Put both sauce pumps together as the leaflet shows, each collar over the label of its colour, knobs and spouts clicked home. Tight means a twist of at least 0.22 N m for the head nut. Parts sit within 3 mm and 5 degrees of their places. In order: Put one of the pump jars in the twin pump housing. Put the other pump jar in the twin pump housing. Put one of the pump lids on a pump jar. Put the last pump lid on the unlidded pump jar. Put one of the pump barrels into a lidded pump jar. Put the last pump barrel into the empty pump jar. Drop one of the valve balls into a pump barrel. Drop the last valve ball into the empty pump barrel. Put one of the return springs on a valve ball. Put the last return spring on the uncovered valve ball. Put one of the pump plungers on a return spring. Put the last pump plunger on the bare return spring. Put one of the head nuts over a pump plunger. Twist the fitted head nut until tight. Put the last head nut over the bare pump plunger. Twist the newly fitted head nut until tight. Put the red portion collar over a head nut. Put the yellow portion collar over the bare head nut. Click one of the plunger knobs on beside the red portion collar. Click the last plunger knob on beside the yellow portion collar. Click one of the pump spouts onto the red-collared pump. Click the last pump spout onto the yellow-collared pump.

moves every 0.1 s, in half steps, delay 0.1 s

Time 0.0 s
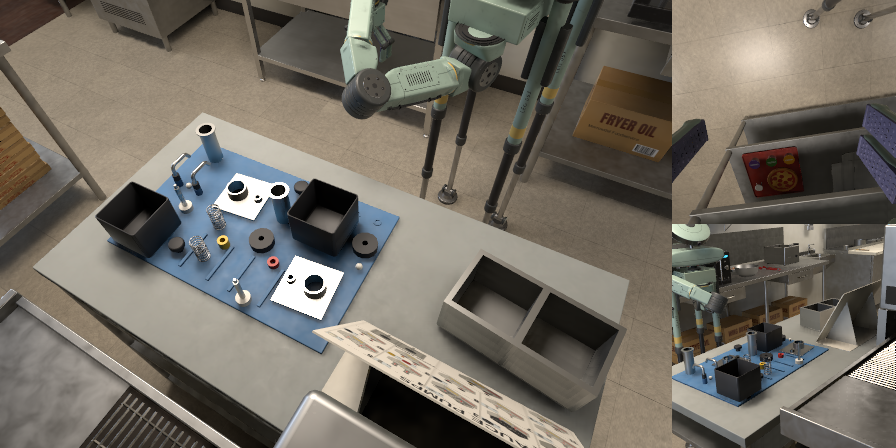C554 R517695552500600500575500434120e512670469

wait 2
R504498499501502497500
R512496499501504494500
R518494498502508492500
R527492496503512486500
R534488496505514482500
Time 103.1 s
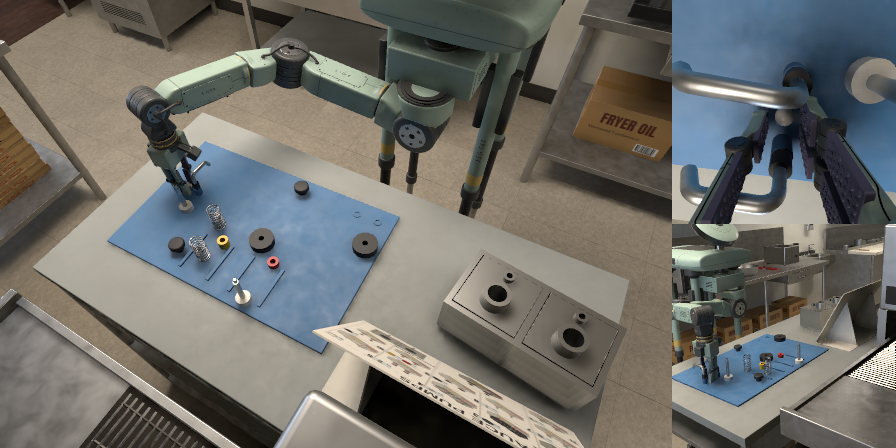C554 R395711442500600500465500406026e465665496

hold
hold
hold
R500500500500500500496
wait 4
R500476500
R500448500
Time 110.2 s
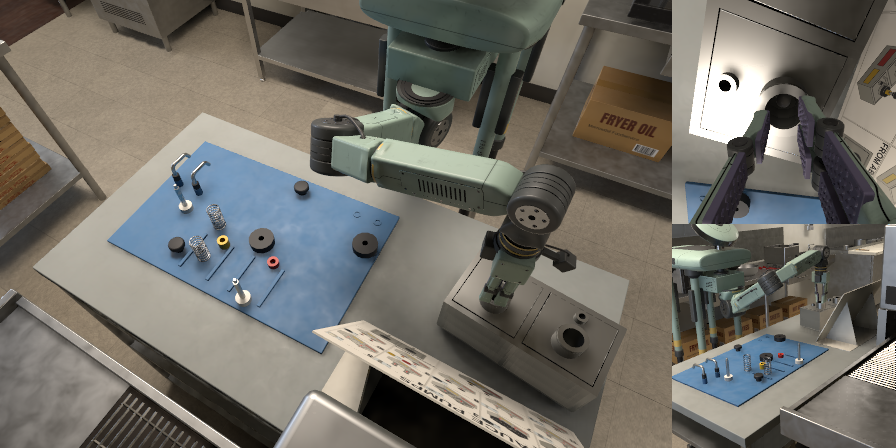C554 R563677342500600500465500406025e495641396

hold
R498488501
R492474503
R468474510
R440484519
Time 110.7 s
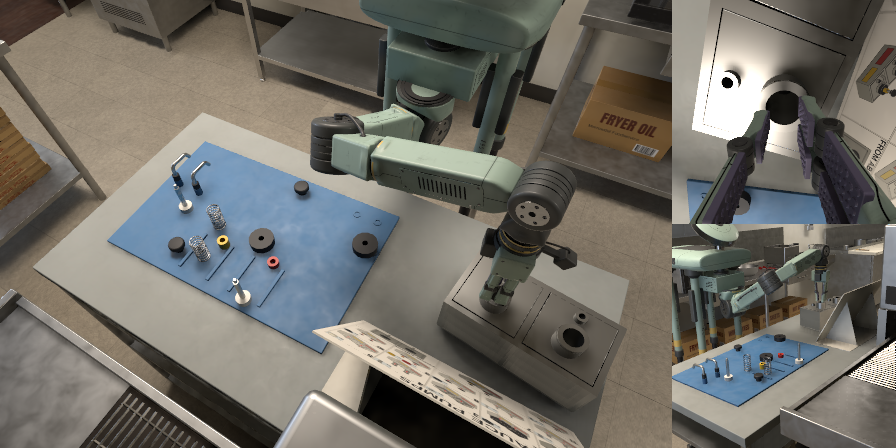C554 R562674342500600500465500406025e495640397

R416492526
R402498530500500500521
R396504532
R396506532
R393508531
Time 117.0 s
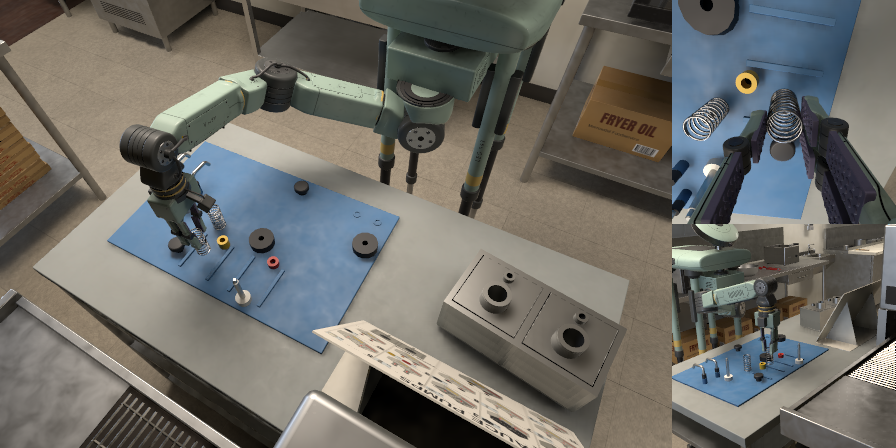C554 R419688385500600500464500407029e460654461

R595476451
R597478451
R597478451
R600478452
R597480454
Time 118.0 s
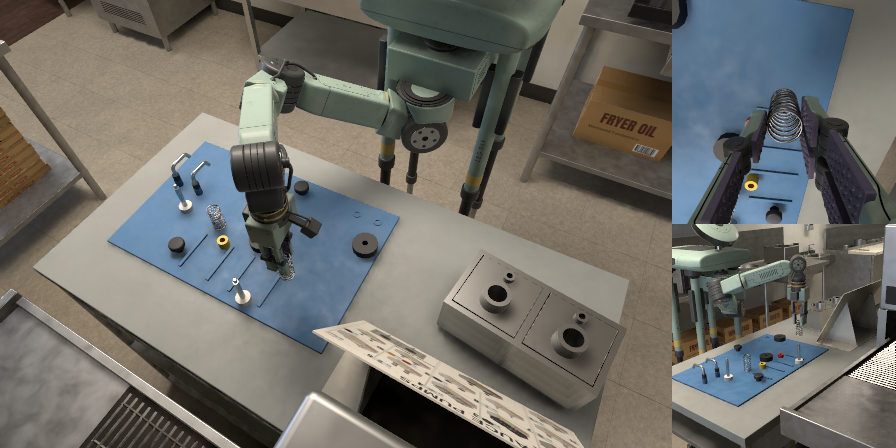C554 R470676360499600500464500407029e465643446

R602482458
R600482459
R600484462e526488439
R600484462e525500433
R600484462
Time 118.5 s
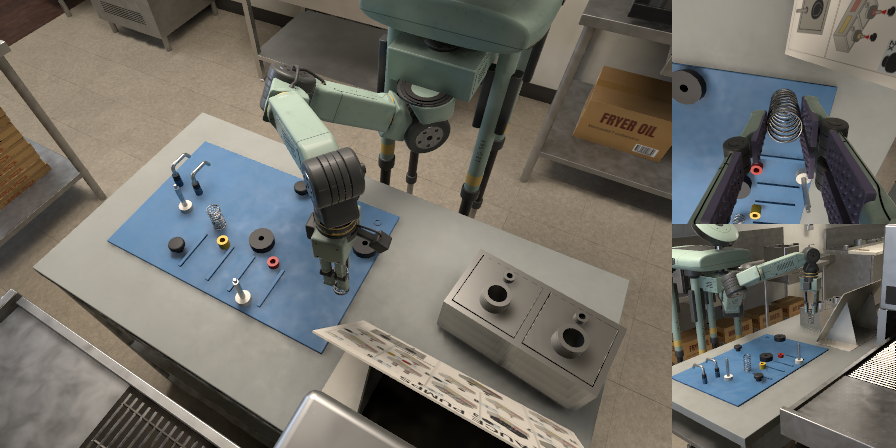C554 R497671349499600500464500407029e472638431

R604484461
R603484464
R603484464e546506428
R602486465e549510426
R602488465
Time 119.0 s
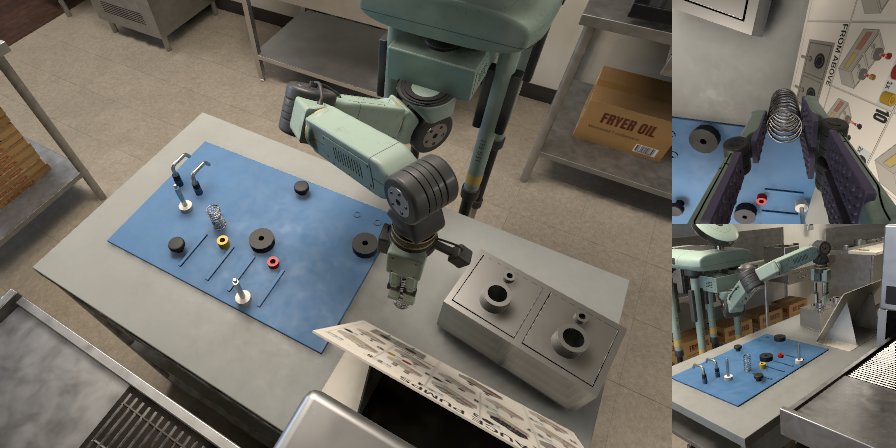C554 R525667339500600500464500407029e483636413

R606486467
R604486468
R606486467
R604488468
R605488470
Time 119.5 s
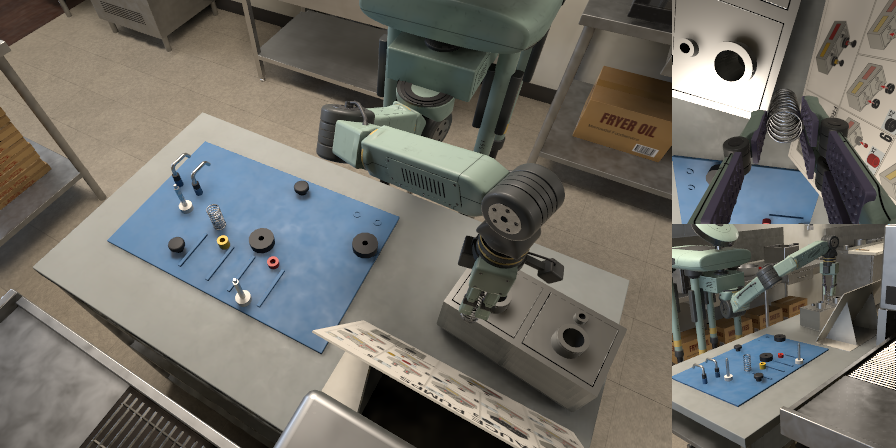C554 R553663330500600501464500407029e501634397

R604490471
R600492473
R597494475
R581498481
R563502486
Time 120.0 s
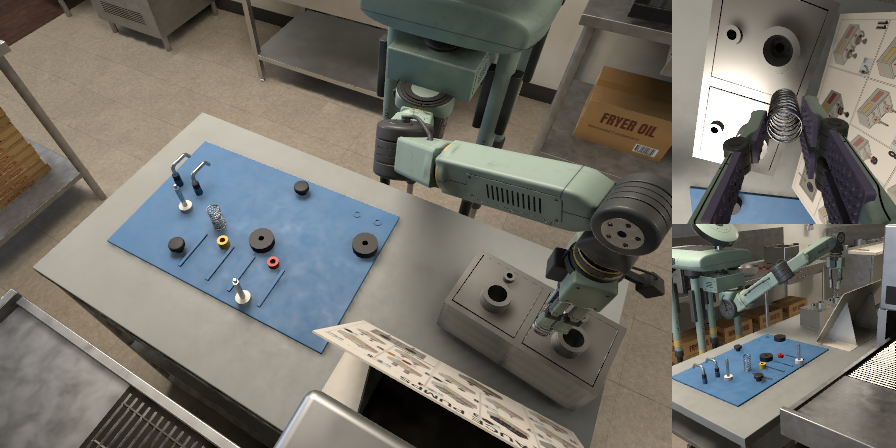C554 R580661323500600501464500407029e526634385

R542506491
R524508493
R512506497
hold
hold
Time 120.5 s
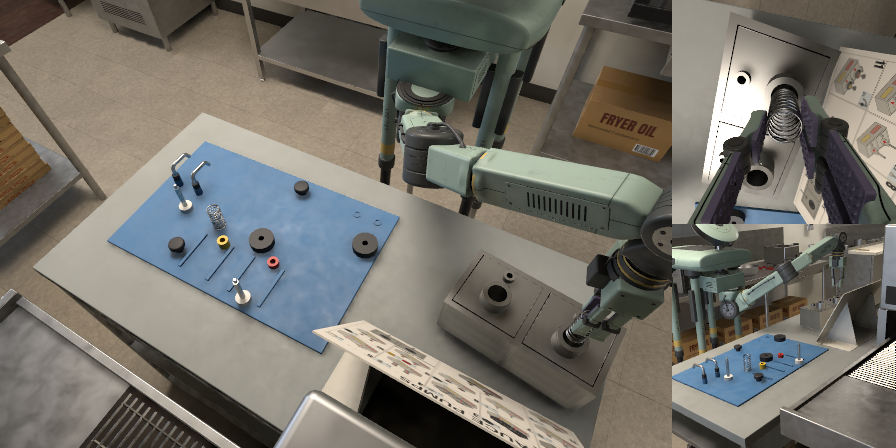C554 R591662320500600500464500407029e535635383

hold
R497506499
R497512499
R499512498
R500510500
R501510502
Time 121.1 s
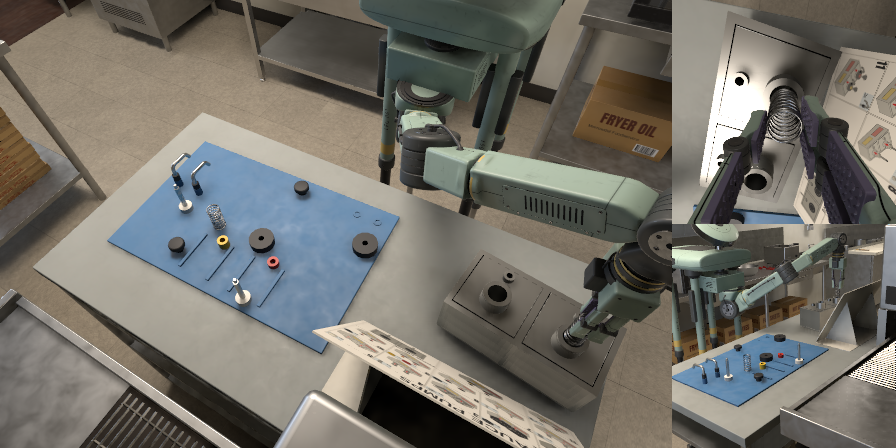C554 R590664320500600500464500407029e534636382

R500512500
R500508500
hold
hold
hold
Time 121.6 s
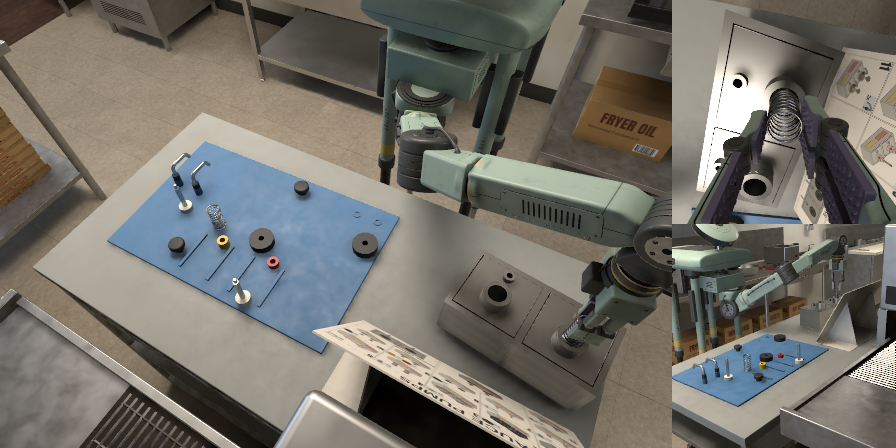C554 R591666320500600500464500407029e533637382

R500522500
R500542500
R499550498
R500544500502498499517
R501526502
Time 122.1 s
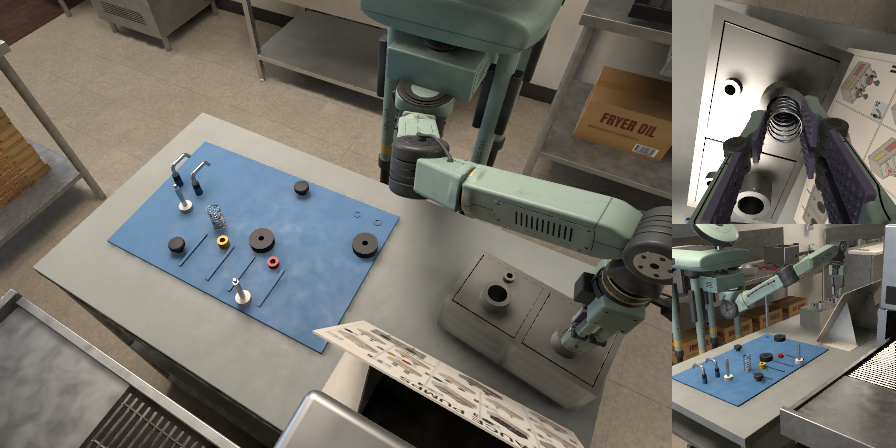C554 R590674320500600500464500407029e530640381

R500510500
hold
R500500500
hold
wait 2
R497488502
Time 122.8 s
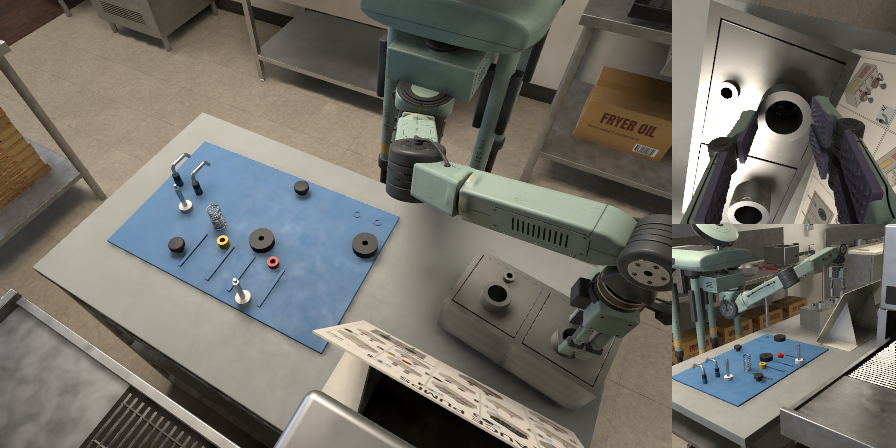C554 R591676320500600500464500407046e528641380

R487478506
R463478520
R436486534
R414494544e407498534
R407498548e400512534
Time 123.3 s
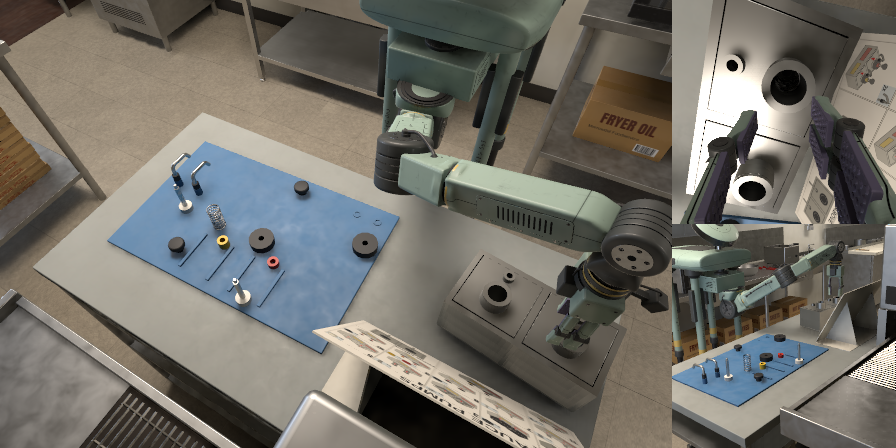C554 R583673324500600500465500407046e521638384

R401502550e400514541
R399504551e405510549
R402504552
R404506551
R402508552
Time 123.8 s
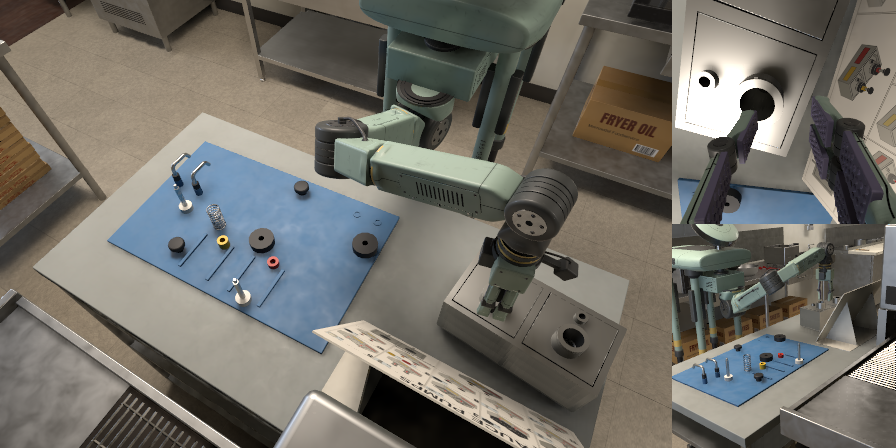C554 R558673338500600499465500406046e495641396

R399508551
R402506552e435506578
R401508553e438508583
R402508552
R403508549
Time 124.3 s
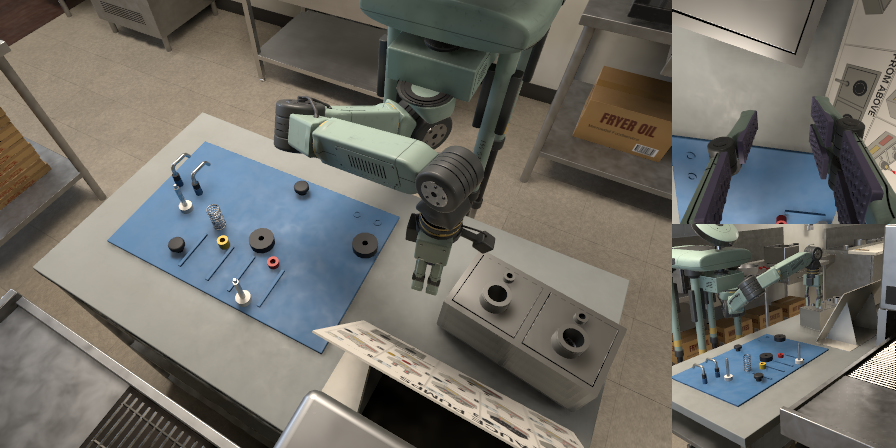C554 R532675352500600500464500407046e476644416

R403510549
R402510552
R402510552e467514587
R401510550e478496597
R402510552e486492597
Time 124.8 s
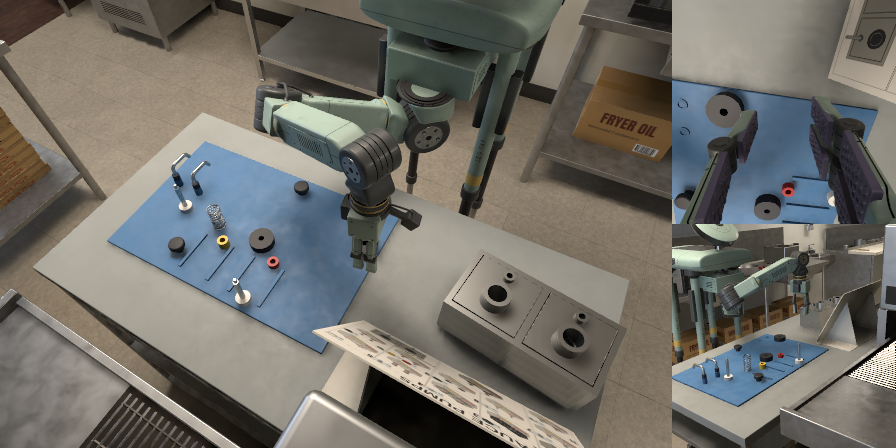C554 R506677365501600500465500406046e464650438

R404510551e489502587
R404510551e497496589
R402510552e500500582
R402510552e499508570
R401512550e507498570
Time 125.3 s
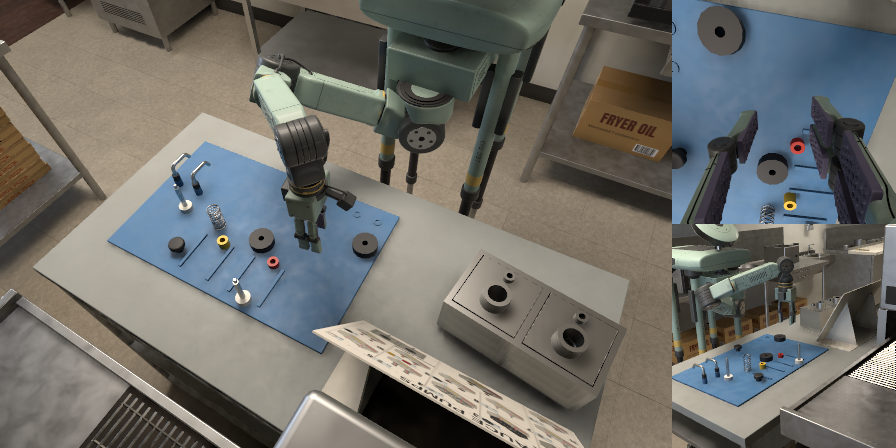C554 R480680379501600500465500406046e462650462

R403514549e509498564
R407512551
R405512549
R403514549e510498544
R402516552e514490542
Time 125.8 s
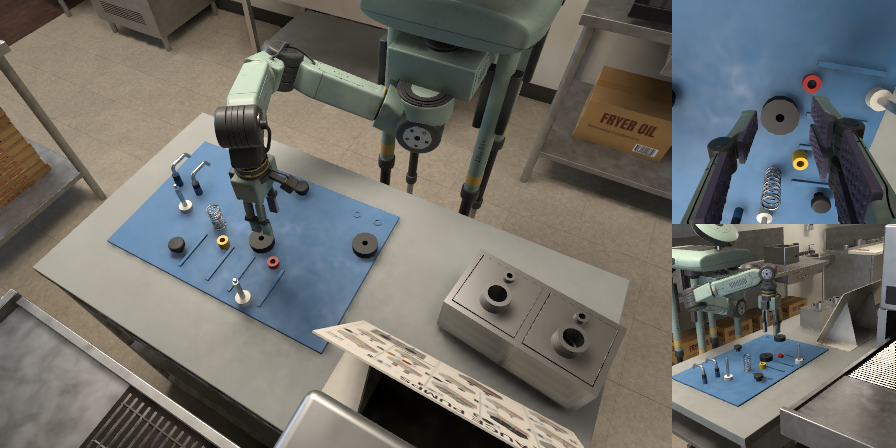C554 R454683392501600500465500406046e462653477

R407514551499502503500
R409518547
R414518544
R426518538
R444516528
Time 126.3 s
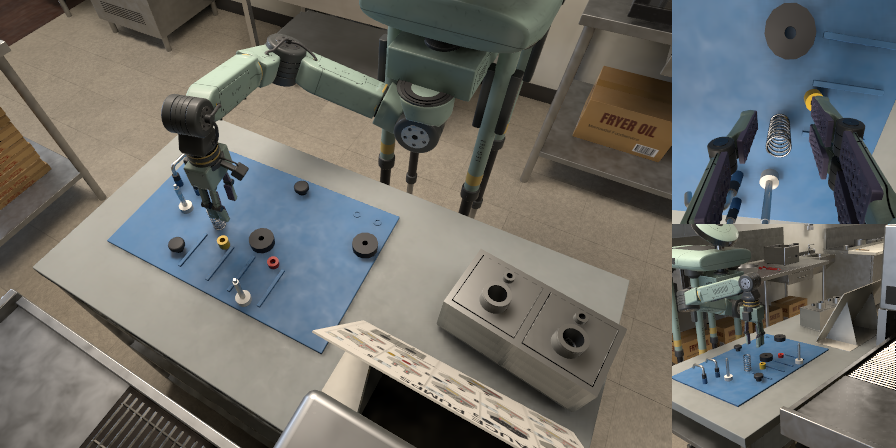C554 R429688406501600500464500407046e464654484

R464516517
R481514511
R492508503
hold
R500500500
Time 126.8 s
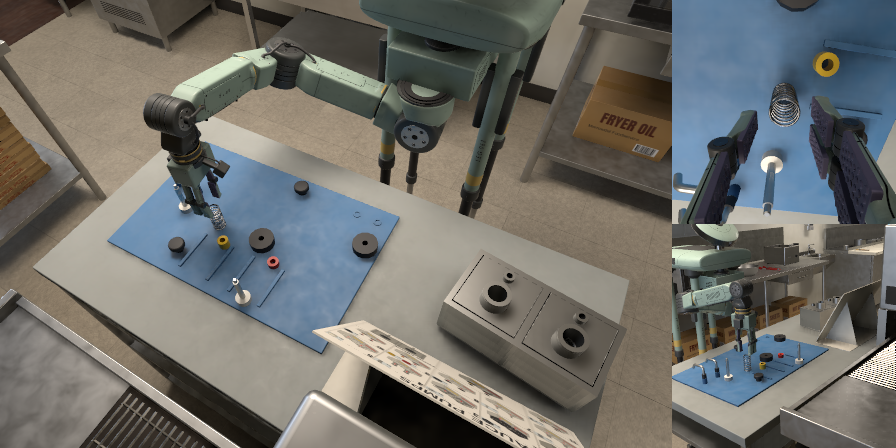C554 R420692410500600500464500407046e463657485

hold
R500502500
R499514498
R500526500
R500530500e501508509
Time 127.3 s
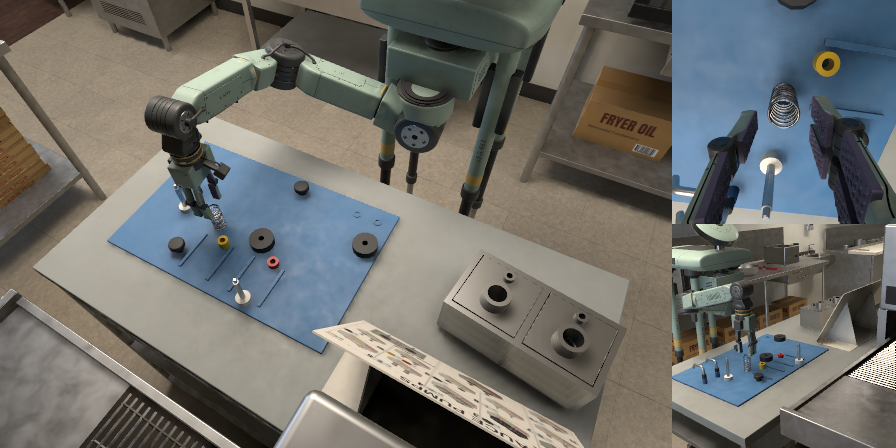C554 R420694410500600500464500407046e463658485

R502528499e504500509
R500518500e503496505
hold
hold
R500500500500498500477
hold
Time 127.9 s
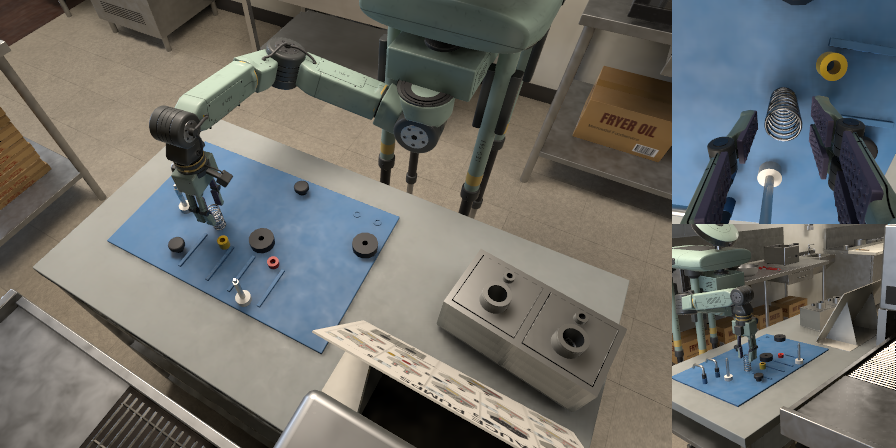C554 R420698410500600500464500407046e463658487

R500500500500500500500
hold
hold
hold
hold
hold
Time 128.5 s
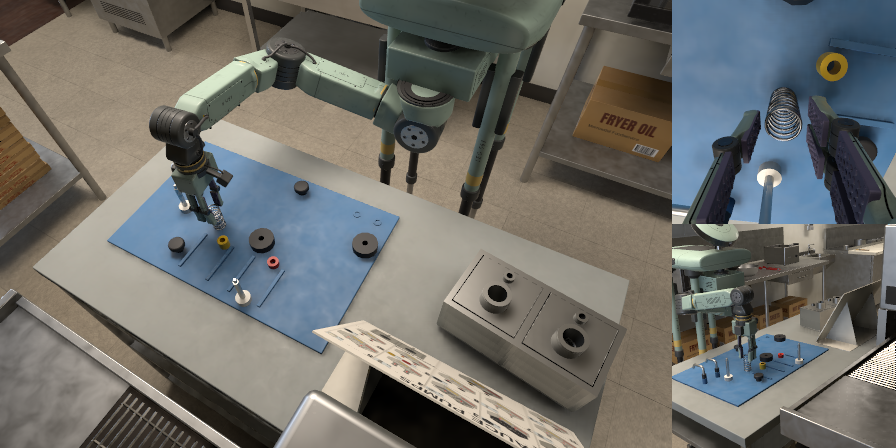C554 R420698410500600500464500407038e463658487

hold
hold
hold
R500500500500500500492
hold
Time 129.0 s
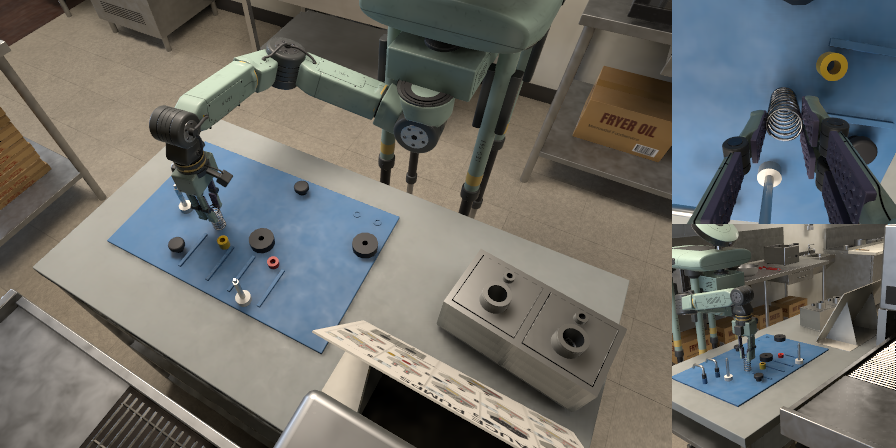C554 R420698410500600500464500407030e463658487

hold
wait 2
R500482500
R500466500
R502460499
R502468499
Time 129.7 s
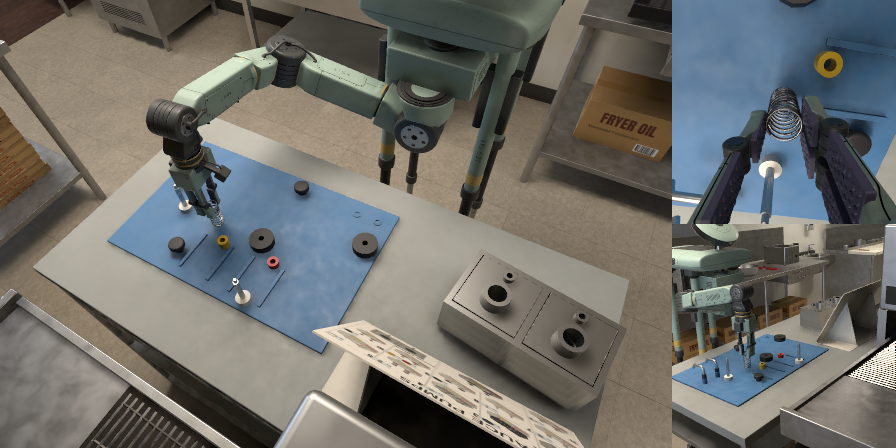C554 R420694410500600500464500407030e464656486

R500480500
hold
hold
hold
R524486489
R549472476
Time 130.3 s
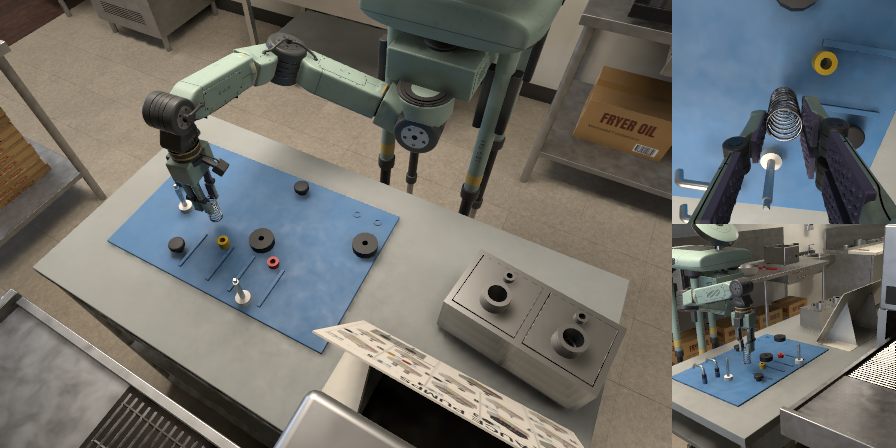C554 R420690410500600500464500407030e464654485

R575464464
R592466457
R598472453
R600472452
R603474452
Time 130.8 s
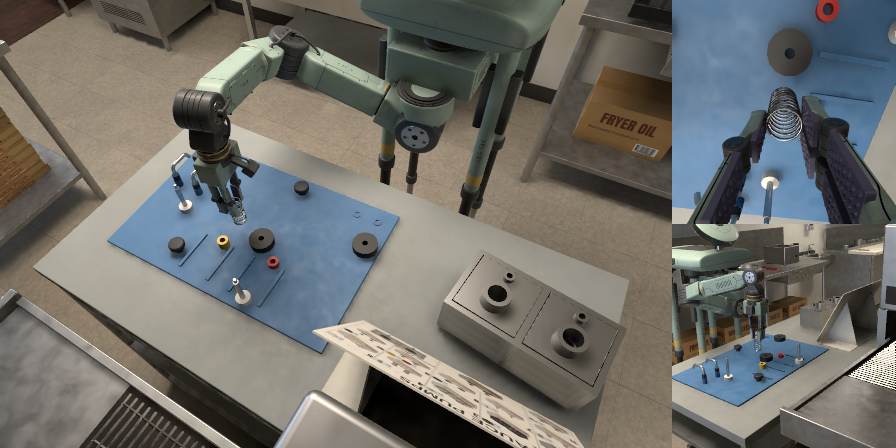C554 R440682401499600500464500407030e466648483

R603476452
R602476451e492492457
R602476451e491494448
R598478453
R603478452
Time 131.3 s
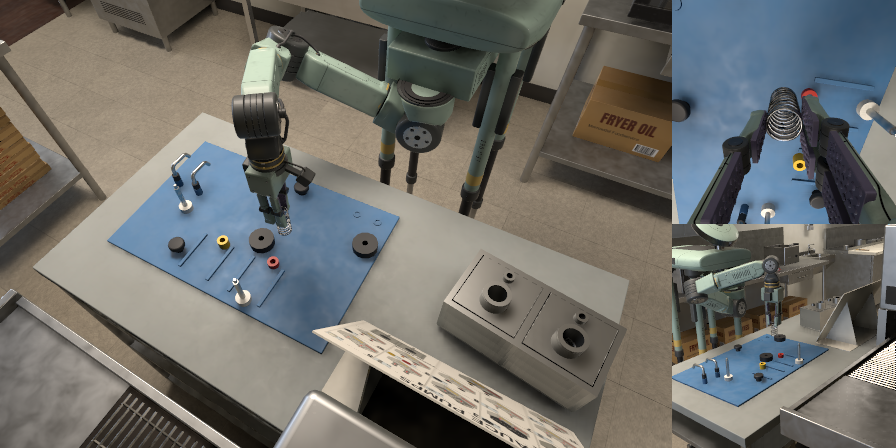C554 R467676388499600500464500407030e465644473

R603478452
R602480451e504488427
R602480451e505492422
R602480451e507494413
R603478452e513492412
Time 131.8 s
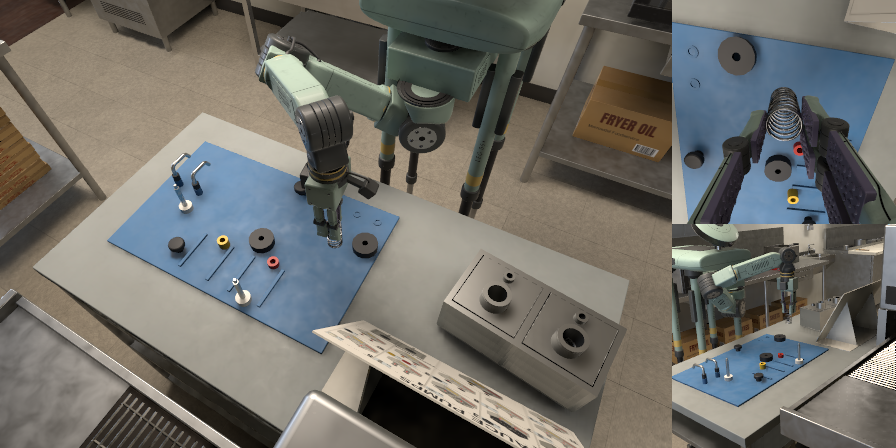C554 R494670375499600500464500407030e468638456

R601482453e521488413
R598484453e525496408
R600482452e533496405
R602484451e538504399
R605484451e549496404
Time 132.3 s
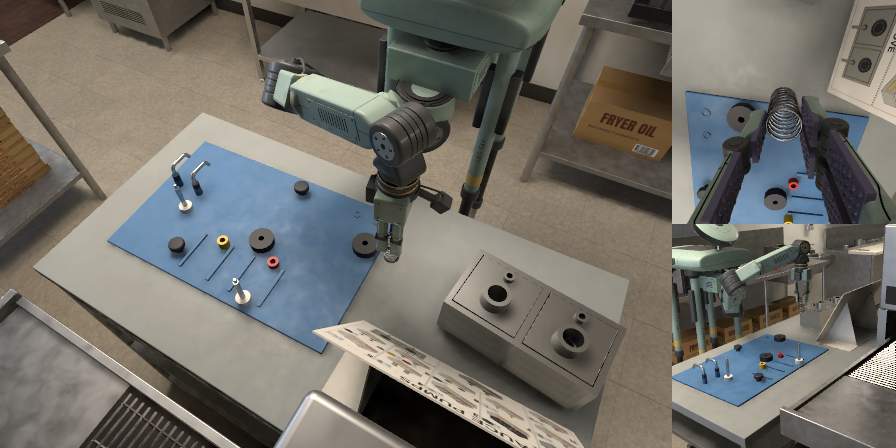C554 R521665362500600500464500407030e474635432

R602486451e557488416
R602484451e563498411
R600488452499500498500e567502416
R593492456e568494432
R579496463
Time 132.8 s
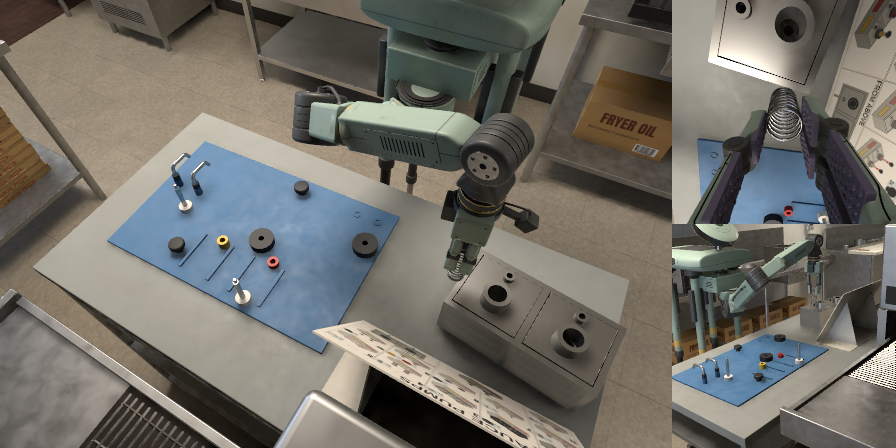C554 R549661349500600501464501407030e490635407

R562500470
R540506480
R524508486
R510506493
hold
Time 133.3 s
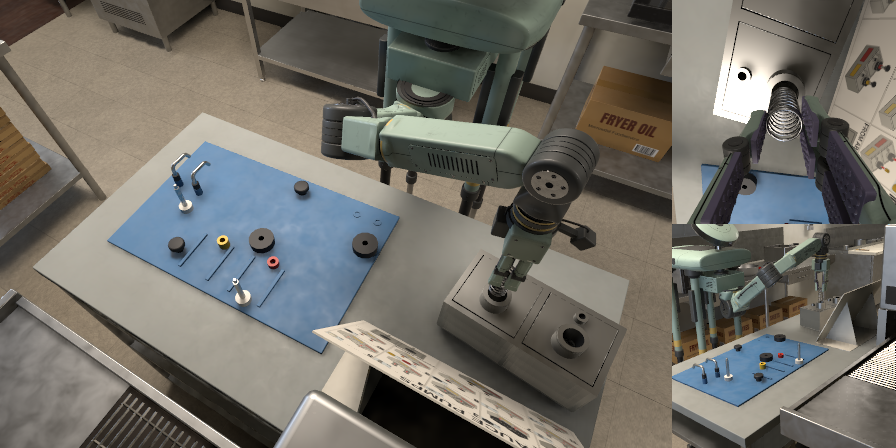C554 R564661342500600500464500407030e501633398

hold
hold
R500506500501500502500
R500512500
R500512500
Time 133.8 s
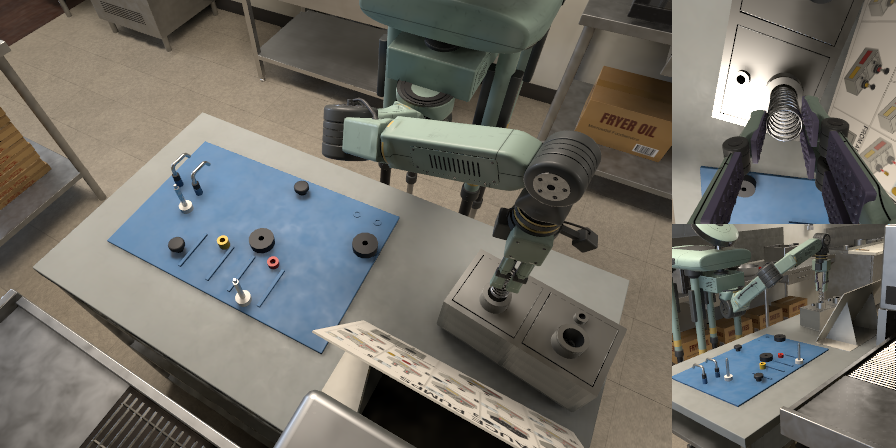C554 R564662341500600500464500407030e501634397

R500510500
R500510500
R500512500
R498508501
hold
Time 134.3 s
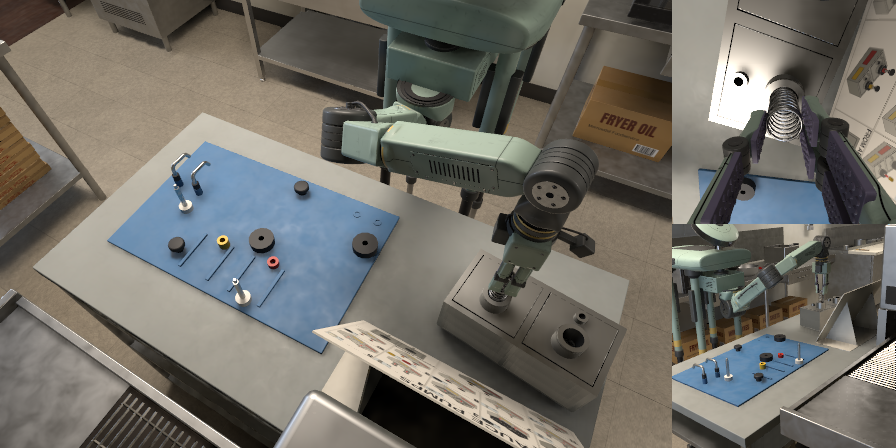C554 R564665341499600501464500407030e500635397

hold
hold
R500522500
R500544500
R499550498
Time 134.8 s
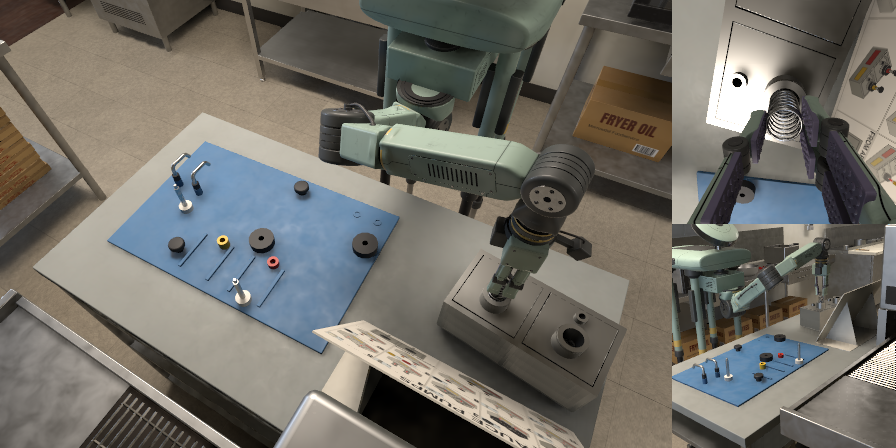C554 R564669342499600501464500407030e500635397

R500544500500500500516
R501526502
hold
hold
hold
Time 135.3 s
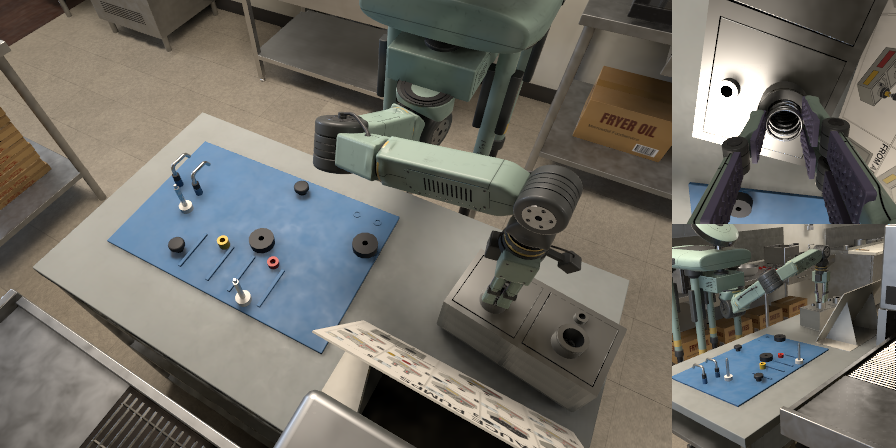C554 R564676342499600501464500407033e497639396

hold
hold
hold
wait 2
R496488501
R487478506
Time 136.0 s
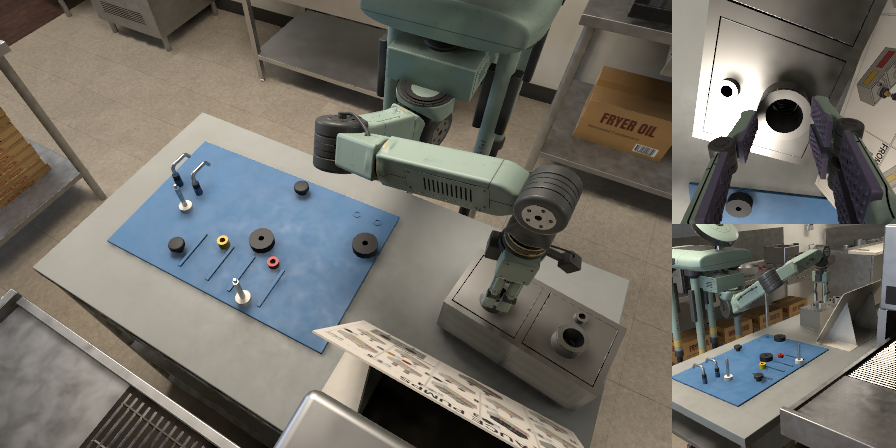C554 R564676342499600501464500407046e497639396

R460476520500498500500
R433484533
R411490543500498500500
R403496549500496500484
R403498549
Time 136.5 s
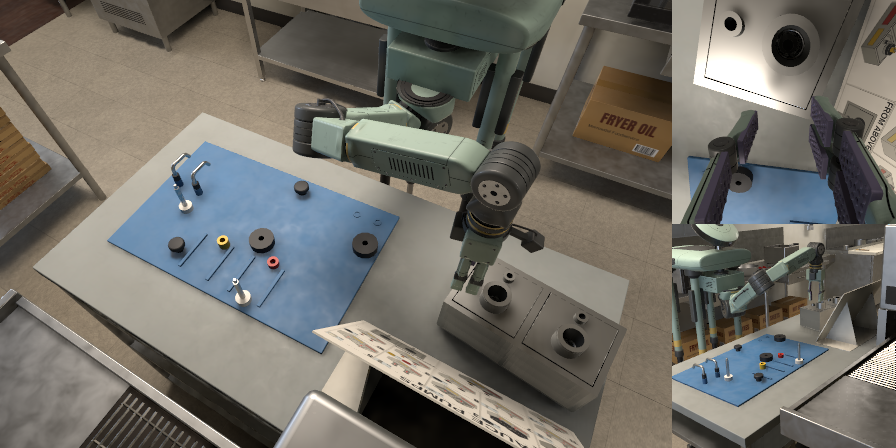C554 R548672349499600500465500406046e487639405

R398500549503496501500
R398502549
R400504548
R400504548501498502500
R400504548501496502500e463506592
